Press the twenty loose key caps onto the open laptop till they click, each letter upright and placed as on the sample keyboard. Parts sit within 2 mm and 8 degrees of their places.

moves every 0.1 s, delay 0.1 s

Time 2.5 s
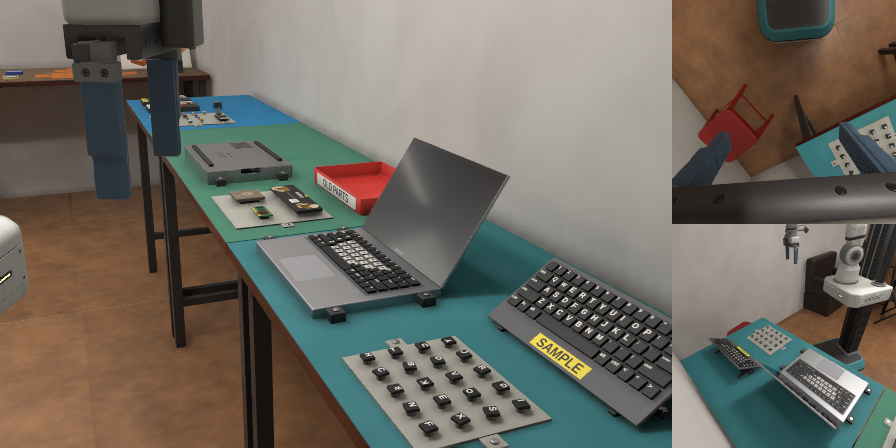C519 R464528367501600500507500600110e388423393

hold
B503500505
B512500516
B523501534
R503501501 B533501552
B540501566
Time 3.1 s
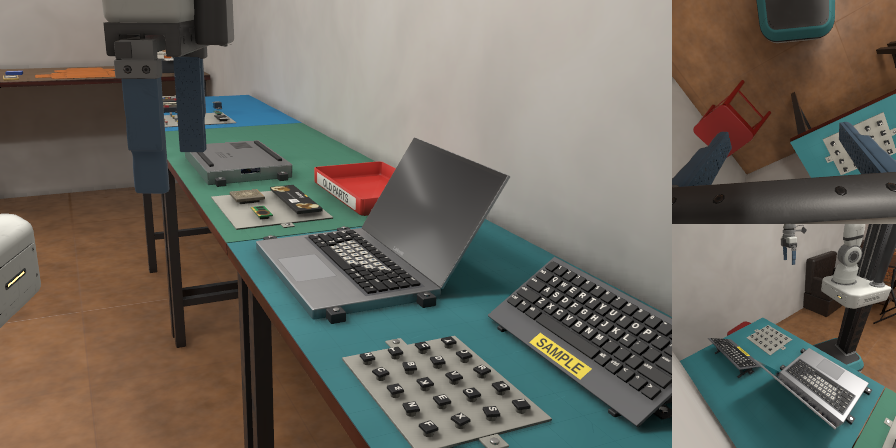C519 R471528371501600500503500600110e392423394

R500500501 B544502576
B543503580
B537503576
B528504564
B518506540
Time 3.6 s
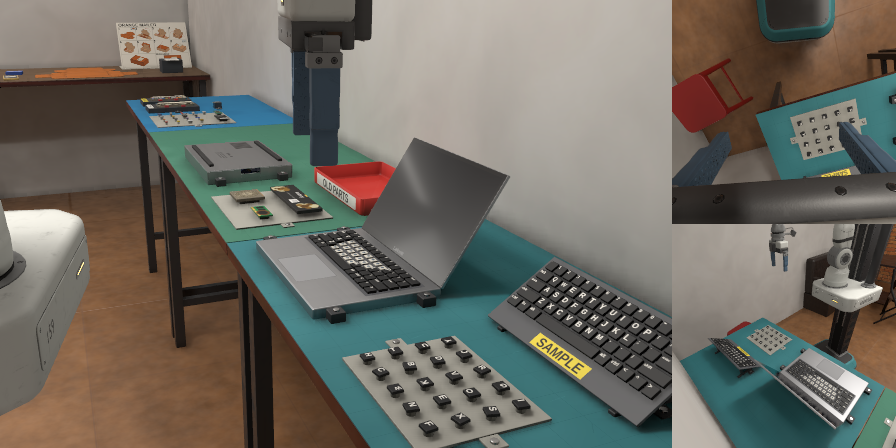C519 R496528391501600500484500599110e413423399

hold
R498499498
hold
hold
hold
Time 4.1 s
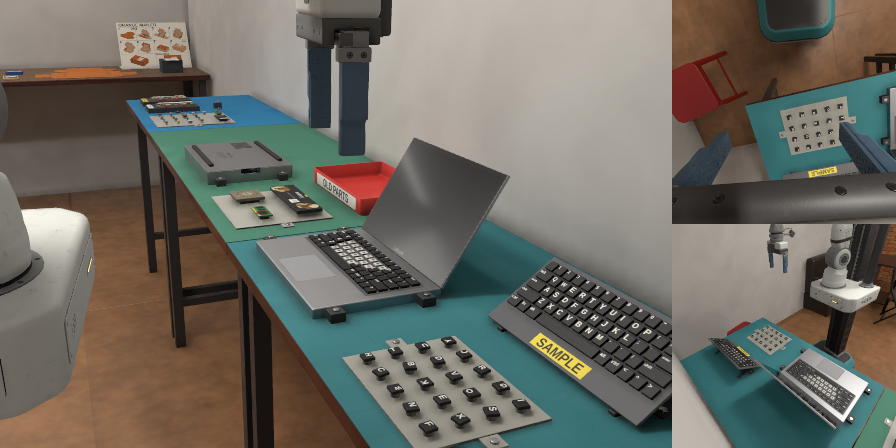C519 R498528396501600500479500598110e418423401

hold
hold
R504501506500504500460 B500500500
R509504513500510500460
R515510521500516500460
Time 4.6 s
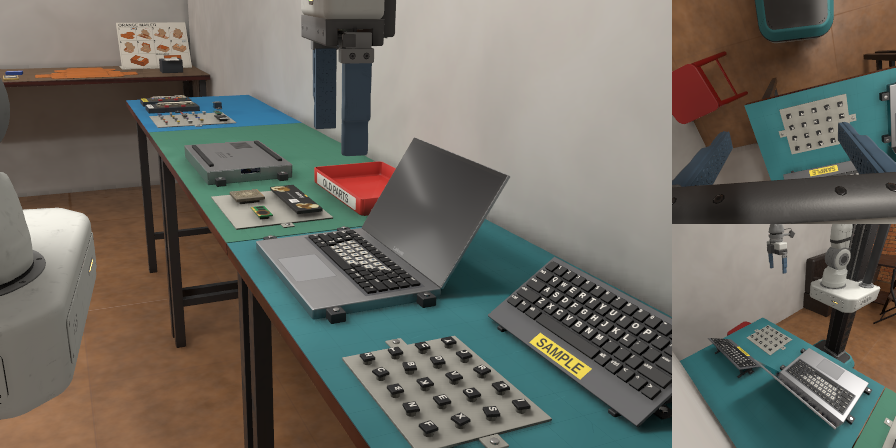C519 R500528398501600500483500599103e419423401

R518517525500520500460
R520527528500523500460
R521536529500526500460
R519542527500527500460
R516544523500528499463
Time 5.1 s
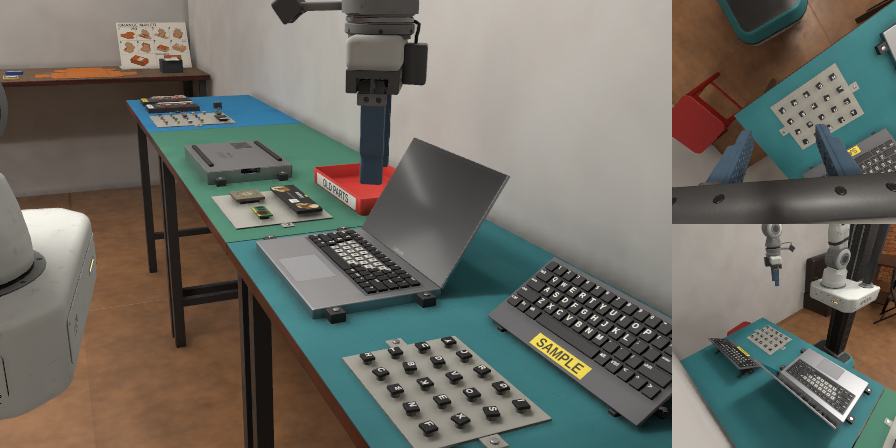C519 R510541411500600500522500598058e433426403

R513547519500528499500
R512548517501528499500
R510550515501528500500
R509550513500527500500
R507551510500527500500
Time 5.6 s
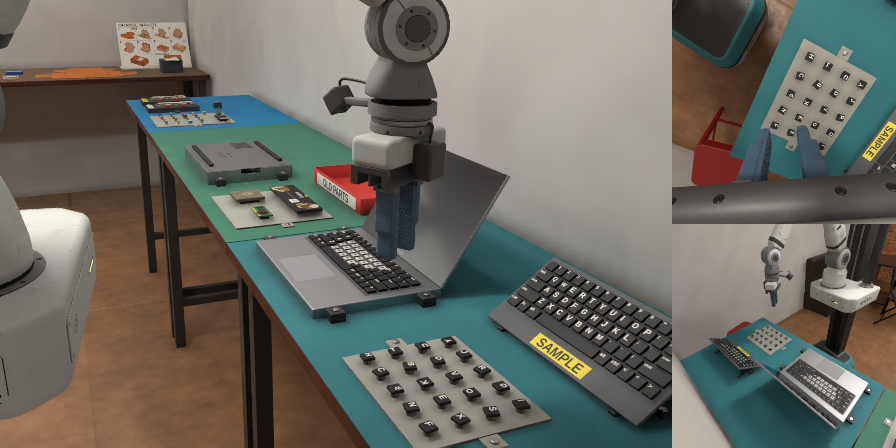C519 R516566420500600500566500575026e455435409

R506550508500527499500
R504546506500525499500
R502540505500521500500
R501531503500514500500
R501522501500509500500
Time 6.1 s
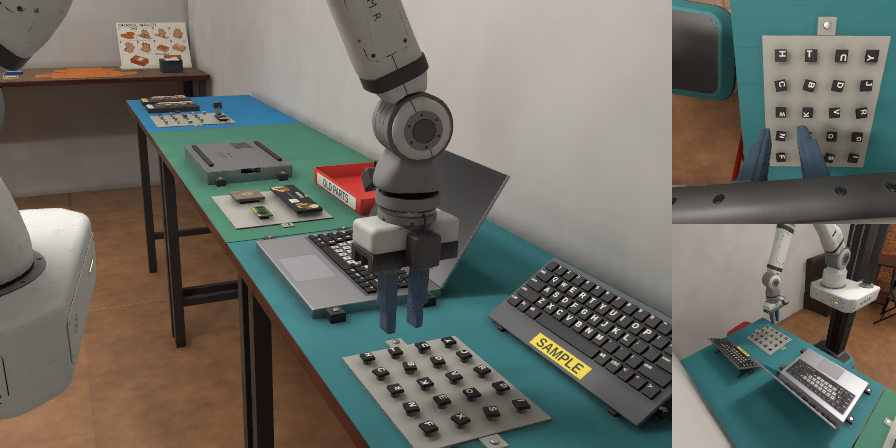C519 R519588423500600500590501543026e473449414

R501512500
R500506500
R500502500500500499500
hold
hold
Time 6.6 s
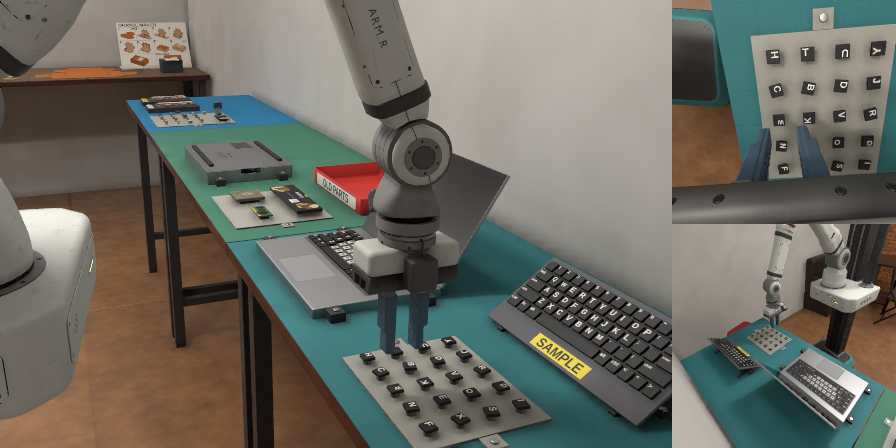C519 R519595424500600500593500536026e478454415

hold
hold
R497518497
R495534495500501500500
R496534495
R498521497
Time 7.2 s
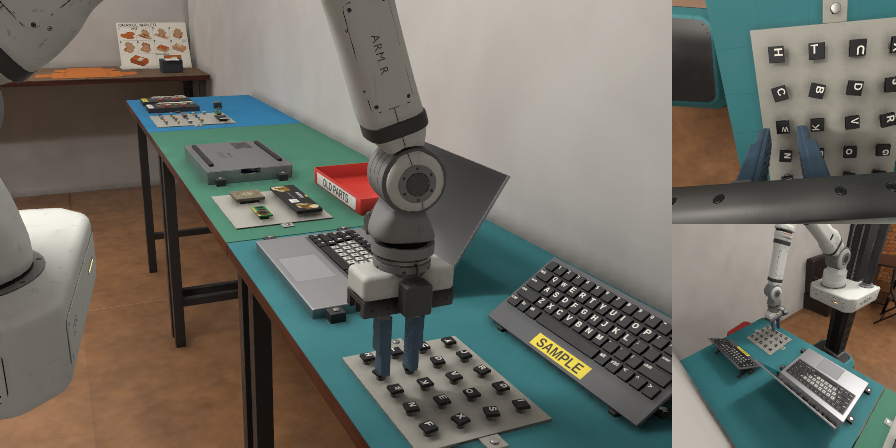C519 R518604422500600500594500535026e482458415

R498510499
R499505500
hold
hold
hold
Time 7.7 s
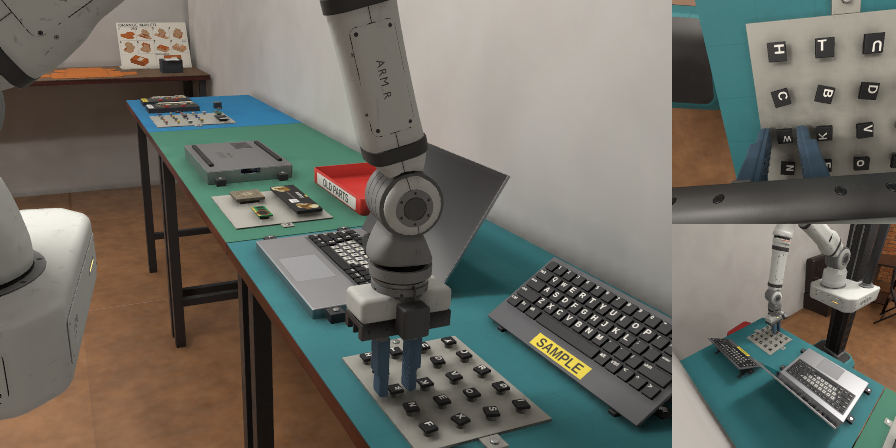C519 R518608422500600500594500535026e485463416

R500500500500500500495
hold
hold
R500500500500500500495
hold
R500499500500500500495
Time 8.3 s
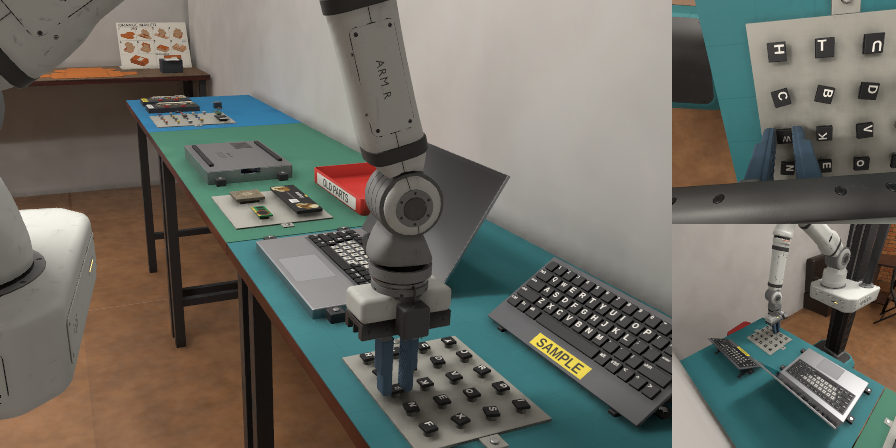C519 R518608422500600500594500535016e485463416

hold
hold
R500498500
R500494500500498500500
R499490499500495500500
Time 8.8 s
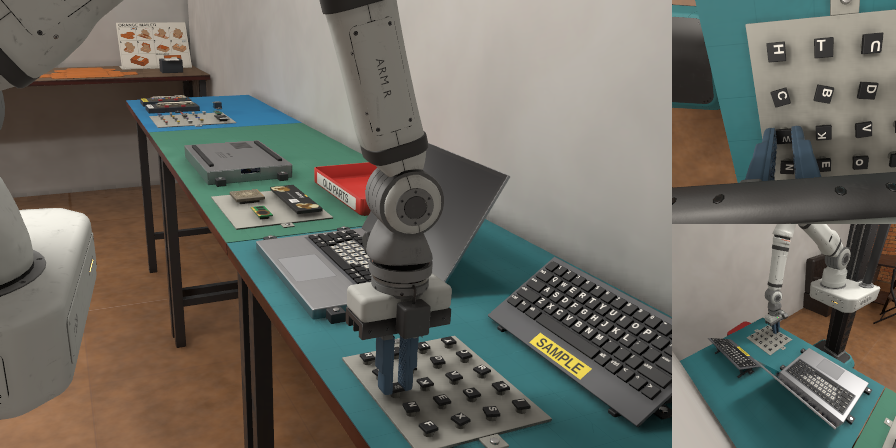C519 R518608422500600500594500535015e485462416

R499486499500492500500
R500485503500489500500
R500485508500486501500
R499487515500484501500
R498489522500484500500
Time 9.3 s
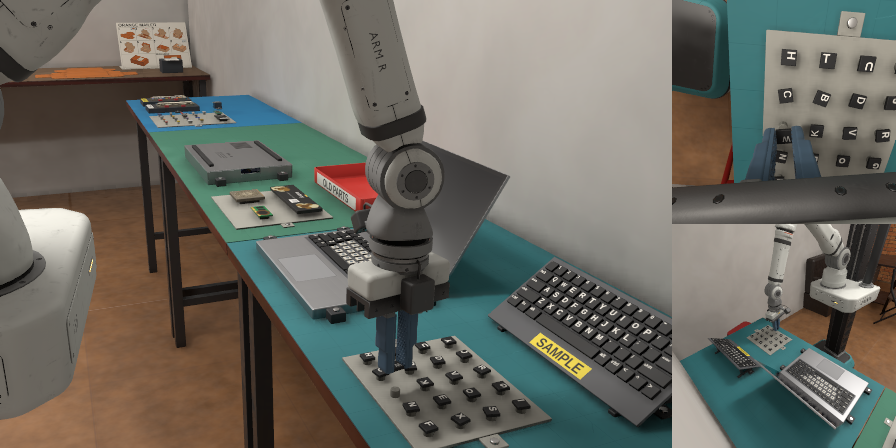C519 R517601424500600500585501552015e481458416

R498492530501484500500
R497494538501485500500
R497497545500485500500
R496499552500484500500
R495500556500484500500
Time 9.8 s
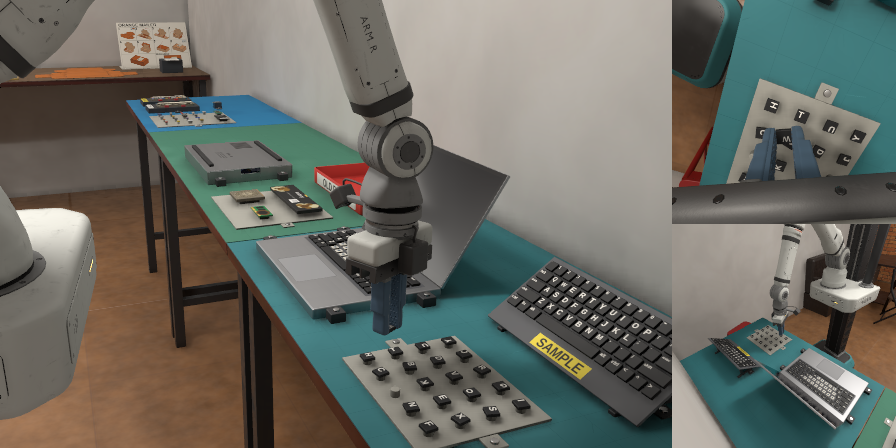C519 R516597443500600500568500574015e477456426

R495500557501484500500
R495500556501485500500
R496500556500485500500
R496500557500484500500
R496500557501484500500
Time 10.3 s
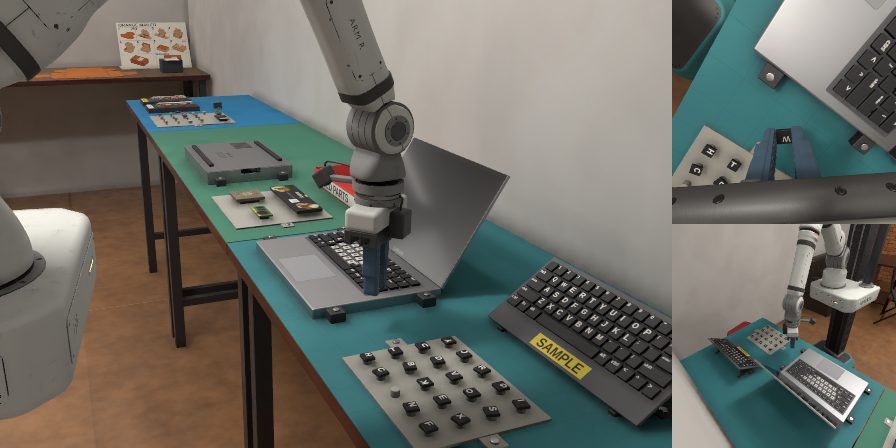C519 R515597472500600499544501590015e473460443

R495500557501484500500
R496500556500485500500
R496500557500485500500
R496500556501484500500
R495499556501484500500
